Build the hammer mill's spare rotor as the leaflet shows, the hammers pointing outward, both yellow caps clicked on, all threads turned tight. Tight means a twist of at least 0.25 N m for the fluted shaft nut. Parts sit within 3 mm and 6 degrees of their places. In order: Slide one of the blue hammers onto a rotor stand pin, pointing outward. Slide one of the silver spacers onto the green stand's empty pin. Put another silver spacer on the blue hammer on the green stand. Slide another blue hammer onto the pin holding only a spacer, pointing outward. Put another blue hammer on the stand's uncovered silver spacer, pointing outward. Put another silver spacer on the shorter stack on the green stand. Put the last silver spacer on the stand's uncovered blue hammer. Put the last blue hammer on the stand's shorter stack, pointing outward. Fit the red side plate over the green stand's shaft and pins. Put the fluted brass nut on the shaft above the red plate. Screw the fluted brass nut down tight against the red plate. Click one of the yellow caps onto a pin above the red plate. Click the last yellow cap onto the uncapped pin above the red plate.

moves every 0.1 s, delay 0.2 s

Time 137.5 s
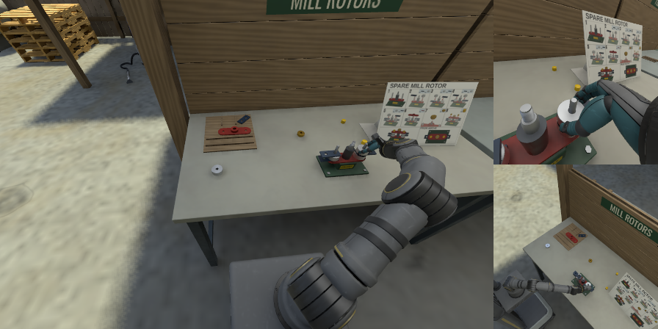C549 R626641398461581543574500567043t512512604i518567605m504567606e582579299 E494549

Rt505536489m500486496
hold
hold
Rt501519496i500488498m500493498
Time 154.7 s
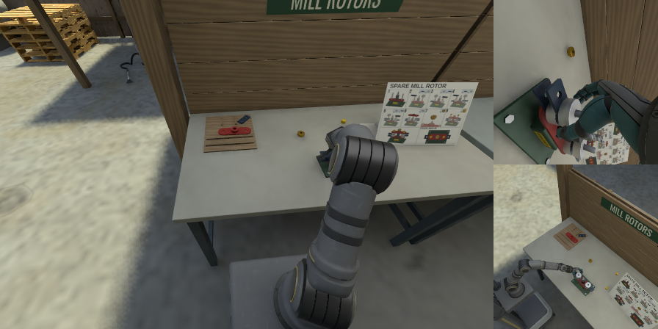C549 R594640395554584504490501599059t513504604i517575605m503575605e549559304 E494549

hold
R501496500
R500491500
R494484500501499501500
R485480500503499503500
R468479501506498507500
R452483500508498511500
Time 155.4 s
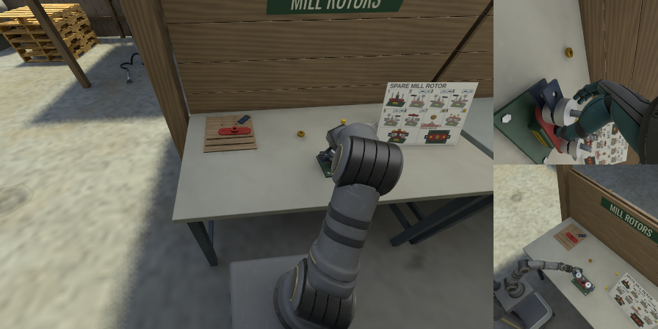C549 R593637395554584505489501599059t513504604i517575605m503575605e549559303 E494549

R437487500511497513500
R428491500513497515500
R426494499514498515500
R427495498514499515500
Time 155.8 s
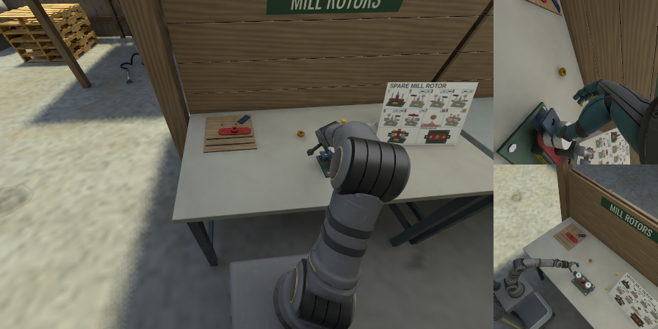C549 R576632395543589515487489599059t513504604i517575605m503575605e545554297 E494549

R427495496514499515500
R425494495515499515500
R423494494517500516500
R422494493517501515500
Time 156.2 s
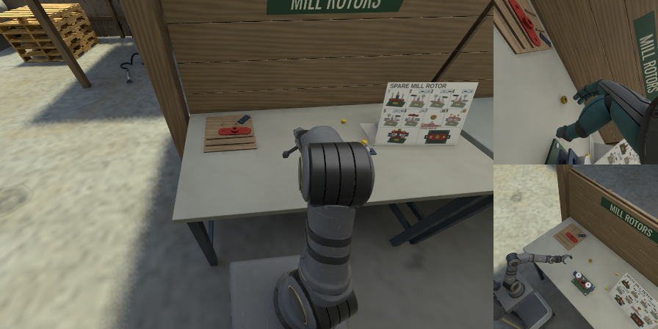C549 R551630395527591531489471595059t513504604i517575605m503575605e531551292 E494549

R425494492517502514500
R430495492516502513500
R444496493513502511500
R460498495510502508500
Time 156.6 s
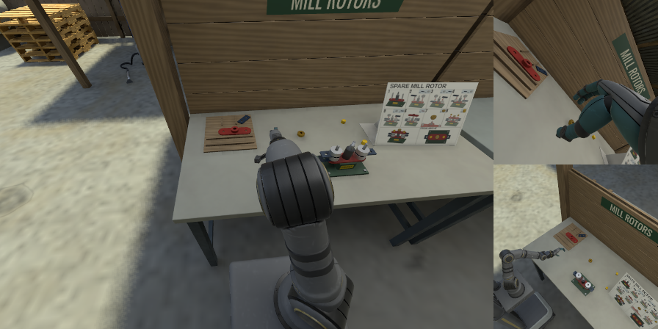C549 R524628393511587549497451587059t513504604i517575605m503575605e516552286 E494549

R478499497
R490500499
hold
hold
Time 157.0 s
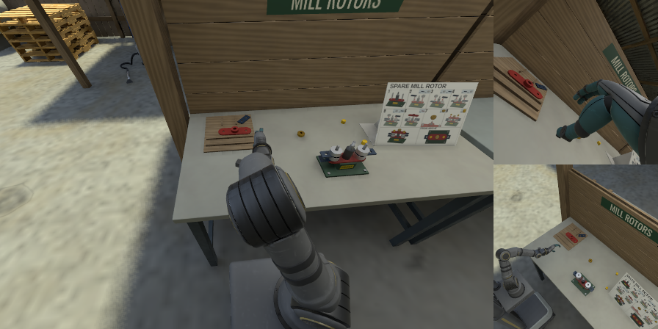C549 R511627391505582558504442581059t513504604i517575605m503575605e507555282 E494549

hold
hold
hold
hold
R501500501
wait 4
B499502498
B499506495
B498511491
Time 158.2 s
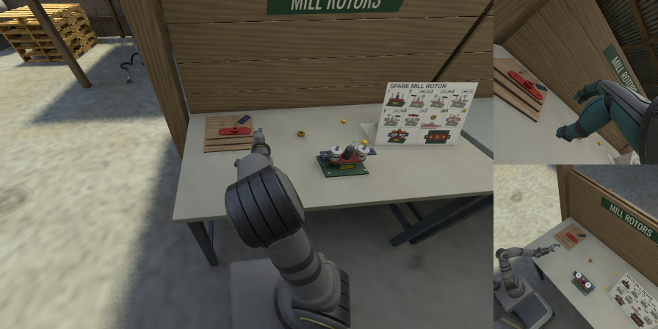C549 R510627391505582558504442581059t513504604i517575605m503575605e506555282 E494549

B497515487
B496518484
B496522481
B495526477
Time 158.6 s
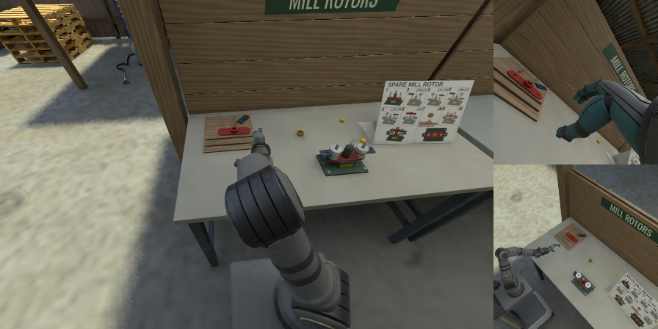C549 R510627391505582558504442581059t513504604i517575605m503575605e506555282 E494549

B494530473
B493534470
B493538468
B493541465
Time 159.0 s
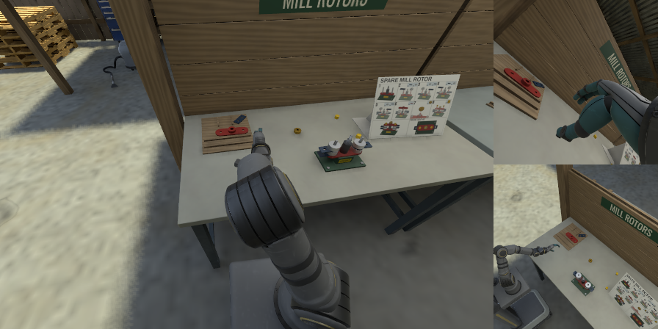C549 R510627391505582558504442581059t513504604i517575605m503575605e506555282 E494549

B492544461
B492548458
B491552455
B491555453
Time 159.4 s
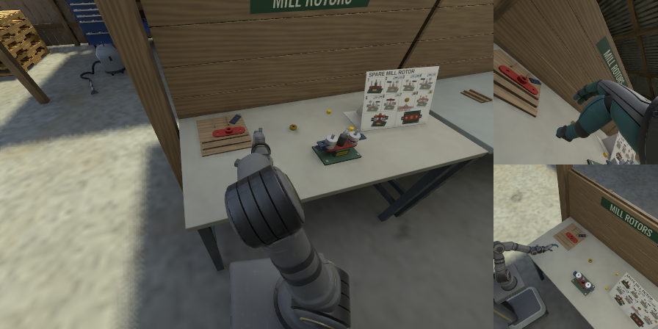C549 R510627391505582558504442581059t513504604i517575605m503575605e506555282 E494549

B490557450
B490560448
B490562445
B490565443
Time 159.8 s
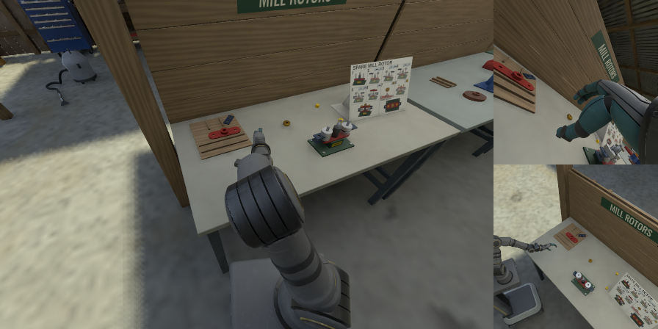C549 R510627391505581558504442581059t513504604i517575605m503575605e506555282 E494549

B489568441
B489570440
B489572438
B489573436
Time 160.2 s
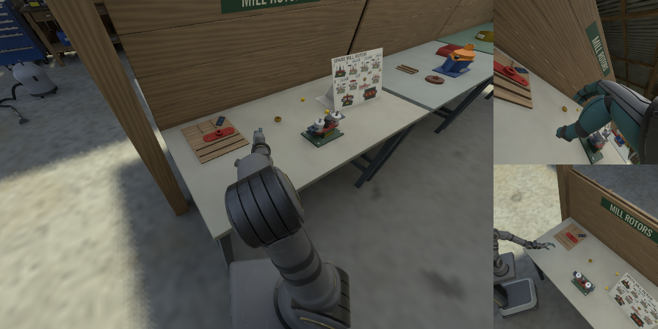C549 R510627391505582558504442581059t513504604i517575605m503575605e506555282 E494549

B488575434
B488576434
B488578433
B488579432
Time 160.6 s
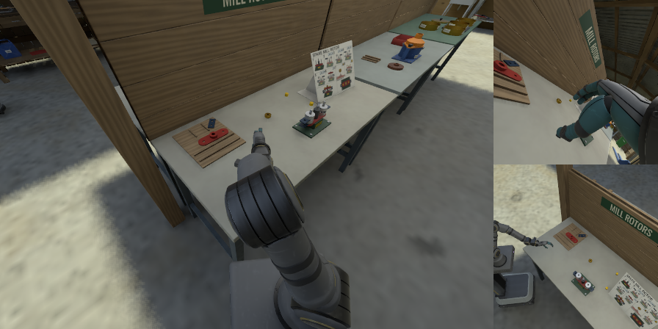C549 R510627391505581558504442581059t513504604i517575605m503575605e506555282 E494549

B488580431
B488580430
B488580430
B488580430
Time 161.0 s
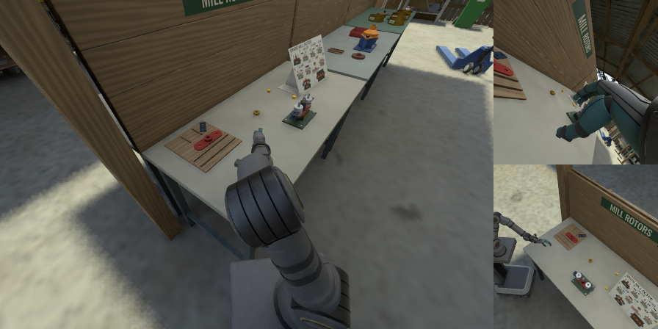C549 R510627391505581558504442581059t513504604i517575605m503575605e506555282 E494549

B488581430
B488581430
B488580431
B488579431
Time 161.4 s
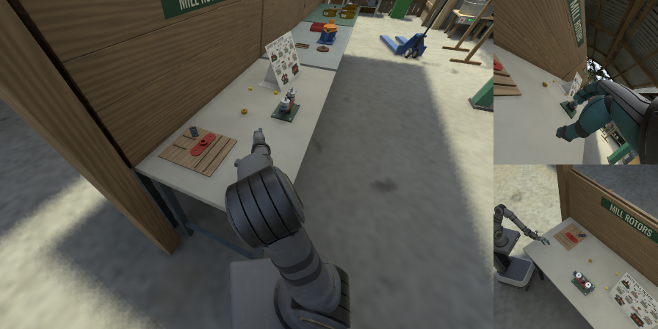C549 R510627391505581558504442581059t513504604i517575605m503575605e506555282 E494549

B488578432
B488577433
B489576434
B489574435
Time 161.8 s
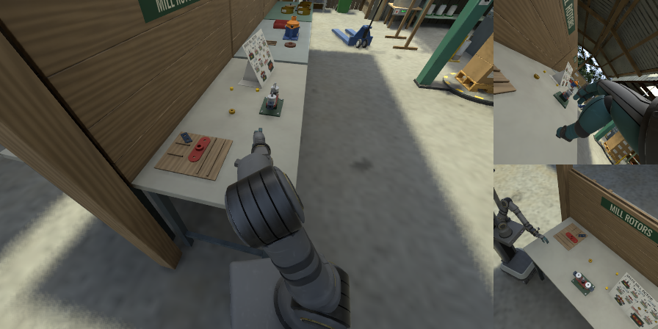C549 R510627391505581558504442581059t513504604i517575605m503575605e506555282 E494549

B489572437
B489570439
B489569441
B489567442
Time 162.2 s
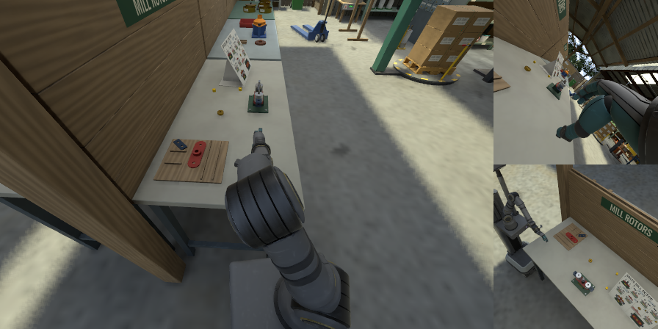C549 R510627391505581558504442581059t513504604i517575605m503575605e506555282 E494549

B489564444
B490561446
B490559449
B491556452
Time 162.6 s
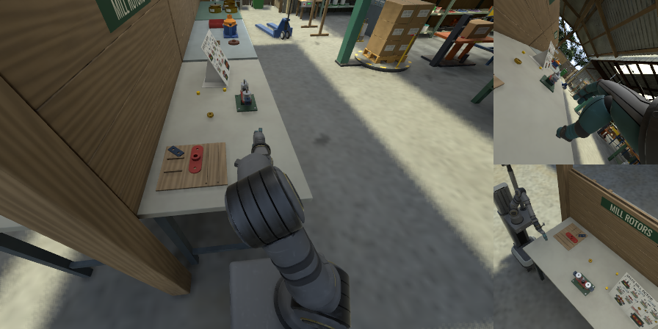C549 R511627391505581558504442581059t513504604i517575605m503575605e506555282 E494549

B491553455
B492549457
B492546459
B492542462
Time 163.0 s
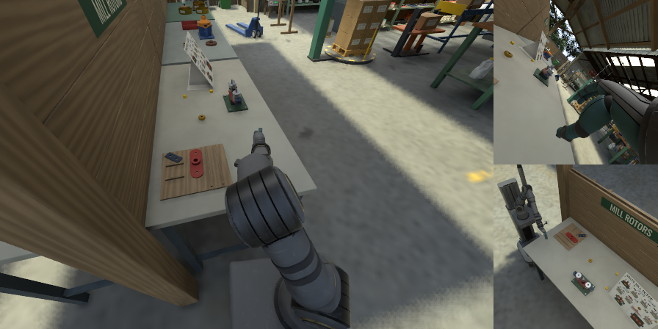C549 R511627391505581558504442581059t513504604i517575605m503575605e506555282 E494549

B492539466
B493536469
B494532472
B495528476
